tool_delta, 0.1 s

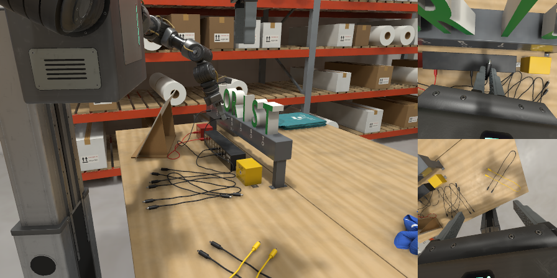R 74 -4 657, 0 100 0, 5 0 -100, 110. L 59 319 1259, 38 92 12, 16 6 -98, 11. Base. Camera 530, 0 32 95, 100 1 0

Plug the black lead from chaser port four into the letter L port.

R501500500 L500435506510509482489 B500500500
